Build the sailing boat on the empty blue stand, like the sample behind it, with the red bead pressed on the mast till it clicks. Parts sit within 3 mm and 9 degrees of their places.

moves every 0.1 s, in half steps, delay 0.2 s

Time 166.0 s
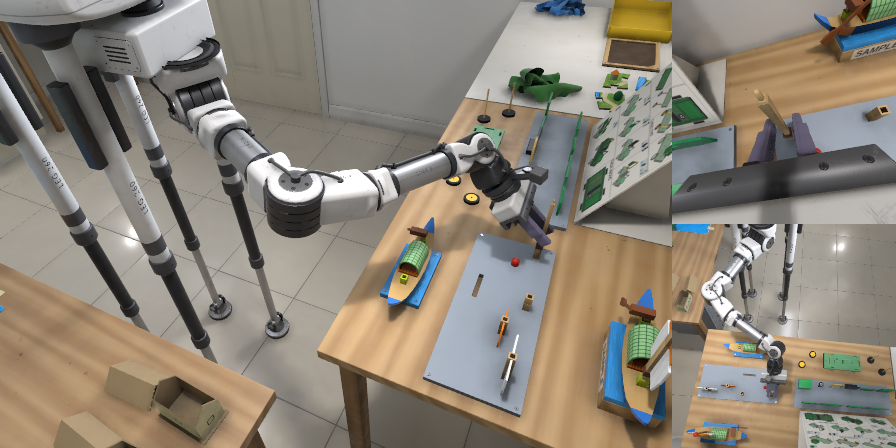C543 R591670413564570468454500411024e474618391

hold
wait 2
R500492500
R500484500
R500470500
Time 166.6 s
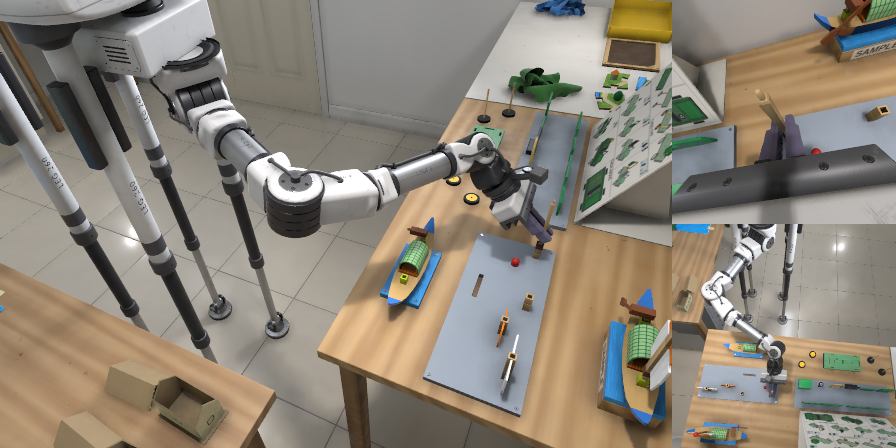C543 R591670413564570468454500411006e474618391

R497460499
R482454495
R462454491
R432458483
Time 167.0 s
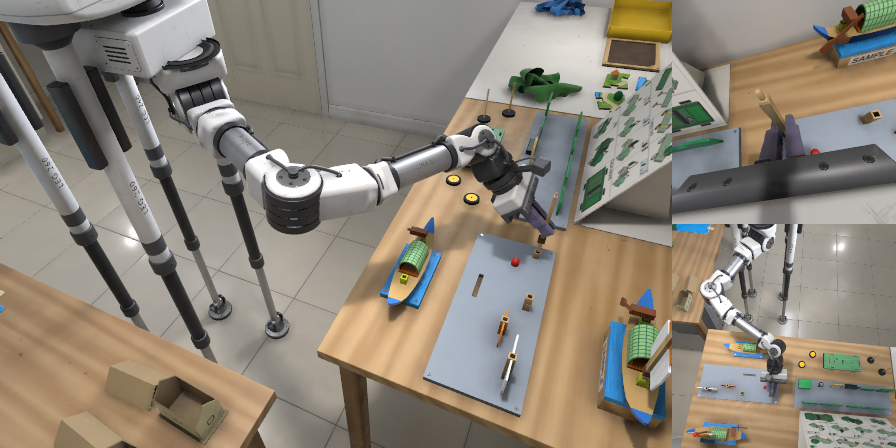C543 R591664413564570468454500411006e474615390

R409468476
R395474472
R391480473
R389486474
